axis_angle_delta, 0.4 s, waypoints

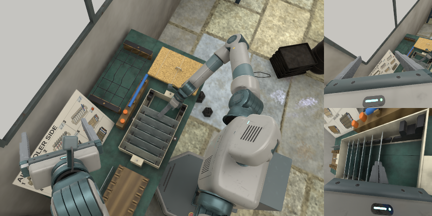R 416 -236 33, 38 57 -73, -3 -78 -62, 1. L 576 197 848, 66 -44 -61, -69 -68 -25, 128. Base. Camera 308 267 1460, 8 -36 -93, -92 -39 7

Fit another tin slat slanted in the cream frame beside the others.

right position: 0.0 0.4 -0.4; rotation: 0.79 -0.37 -0.49 0.1; gripper: 0.0
left position: 0.0 0.0 0.0; rotation: -0.97 0.24 -0.02 0.1
base: 0.0 0.0 0.0
